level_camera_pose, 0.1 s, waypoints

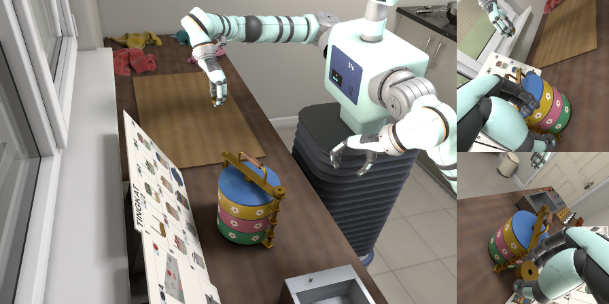R -6 507 870, 0 100 0, 47 0 -89, 21, tips 13 23 104, 18 56 105, 3 55 106. L 306 523 620, -7 100 5, 86 9 -50, 38, tips 13 -14 104, 18 -65 105, 4 -65 105. Base. Camera 796, 3 62 78, 100 -5 0
R499627468500600500547500411021t500500500i500500500m500500500 L577631405493600505586509450038t500500500i500500500m500500500 B500500500

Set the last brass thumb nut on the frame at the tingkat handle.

R499627468500600500546500411007t501513496i499491498m501495497 L577631406492600504586509450038 B499578501
